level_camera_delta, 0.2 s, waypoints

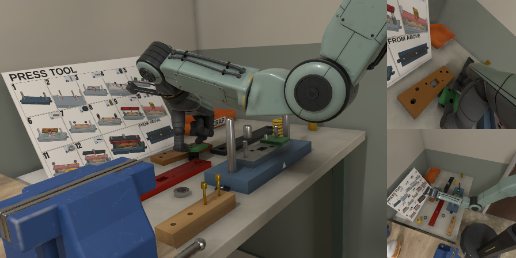R -23 273 888, 0 100 0, 59 0 81, 24, tips 22 27 129, 23 85 130, 8 54 76, -13 51 67. Base. Camera 306, -2 24 97, 100 8 0

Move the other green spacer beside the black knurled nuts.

R501502500500500500486t500506498i500495498m500500500r500499501 B499500500
